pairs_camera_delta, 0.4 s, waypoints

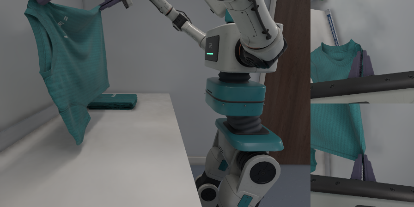R -300 -539 1106, -90 43 12, -44 -87 -22, 4. L -307 -285 533, -88 46 13, -48 -85 -22, 5. Base. Camera 399, 1 -97 -26

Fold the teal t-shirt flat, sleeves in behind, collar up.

R: position x=-61 y=-5 z=+4 rotation rx=+0.3 ry=-0.8 rz=+4.0 grip=-3 | L: position x=-60 y=-3 z=+4 rotation rx=-0.1 ry=-1.1 rz=+4.2 grip=-3
